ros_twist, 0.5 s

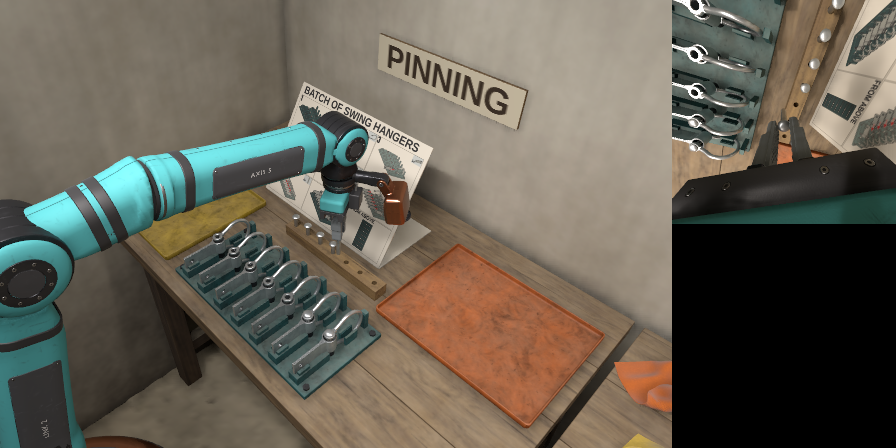R 731 81 145, 0 0 -100, 77 64 0, 16. Base. Camera 258 -609 900, 42 62 -66, 83 -56 0

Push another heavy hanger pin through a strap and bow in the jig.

twist: {linear: {x: -0.146, y: -0.040, z: 0.033}, angular: {x: 0.00, y: 0.00, z: 1.39}}
gripper: {position: 0.000}
cmd_vel: {linear: {x: 0.000, y: 0.000}, angular: {z: 0.000}}
